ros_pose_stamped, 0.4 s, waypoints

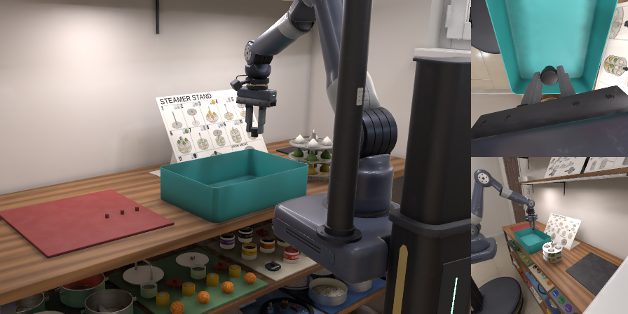R 529 6 206, 0 1 -100, 87 50 1, 28. Base. Camera -854 835 543, 85 -47 -26, -48 -88 3
pose: {position: {x: 0.5289, y: 0.0064, z: 0.2055}, orientation: {x: -0.500, y: -0.866, z: -0.006, w: 0.002}}
gripper: {position: 0.0279}
base: {forward: 0.0000, left: 0.0000, turn_left: 0.000}

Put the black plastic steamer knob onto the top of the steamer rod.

pose: {position: {x: 0.5680, y: -0.1411, z: 0.2137}, orientation: {x: -0.487, y: -0.874, z: -0.002, w: 0.001}}
gripper: {position: 0.0000}
base: {forward: 0.0000, left: 0.0001, turn_left: 0.000}
